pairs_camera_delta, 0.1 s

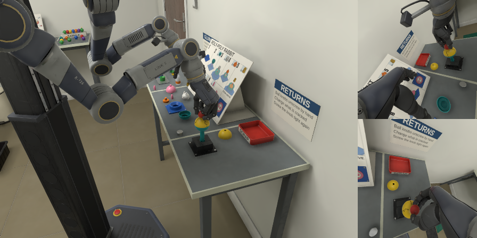R 82 -19 891, -22 76 62, 88 43 -21, 19, tips 16 29 124, 24 65 125, 6 62 125, -10 40 61, -21 39 55. L 38 -176 1051, 7 85 52, -91 -16 38, 96, tips 15 12 123, 21 -106 124, 4 -106 125, -13 -107 122, -28 -104 102. Base. Camera 613, -7 -85 -53

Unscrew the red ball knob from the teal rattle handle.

R: position x=+0 y=-1 z=+1 rotation rx=-1.7 ry=-23.9 rz=-14.9 grip=-14 thumb thumb_x=+0 thumb_y=+16 thumb_z=-5 index index_x=-2 index_y=-9 index_z=-3 middle middle_x=+0 middle_y=-7 middle_z=-3 ring ring_x=+0 ring_y=+0 ring_z=-2 little little_x=+0 little_y=+0 little_z=-2 | L: position x=+0 y=+0 z=+0
